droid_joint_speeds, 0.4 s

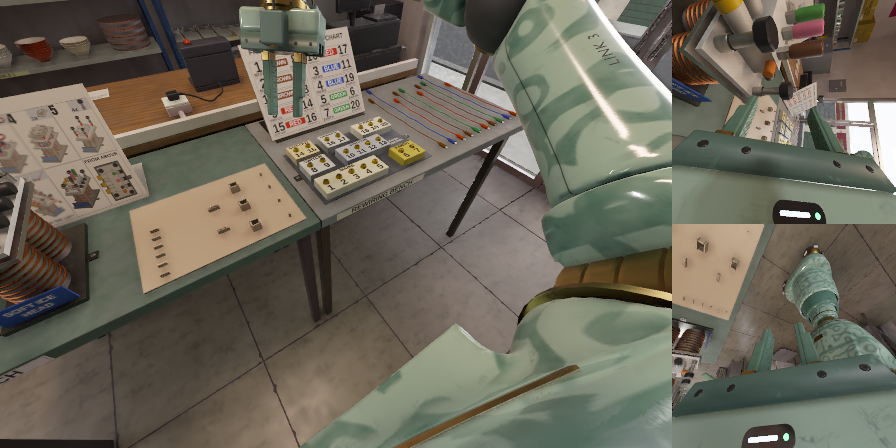R joints 121 32 -101 66 -97 130 35, 532 -194 326, -28 27 -92, -70 -72 0, 30. L joints 130 75 -138 103 17 13 -43, 597 334 249, 78 -56 -28, 0 -44 90, 69. Torso joints 294. Base. Camera 148 -42 519, 54 -35 -76, -54 -84 0

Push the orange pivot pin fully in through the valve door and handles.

[0.00, 0.00, 0.00, 0.01, 0.00, 0.00, 0.00, 0.72, 0.05, 0.01, -0.04, 0.02, -0.03, -0.01, 0.03, 0.37, 0.000, 0.000, 0.000, 0.000]
